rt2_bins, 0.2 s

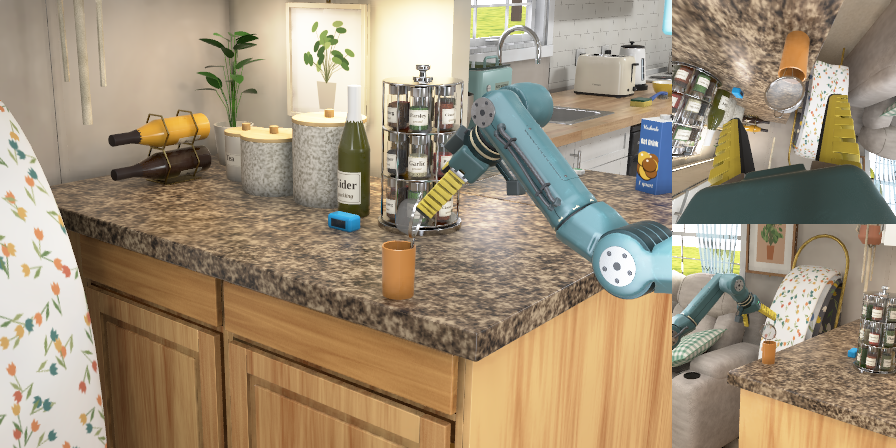R 132 535 1123, 7 72 -69, -91 -23 -34, 92. Base. Camera -1059 -300 1473, 72 64 -27, 66 -75 0

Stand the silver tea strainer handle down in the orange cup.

0 127 115 147 128 128 128 0 128 128 128
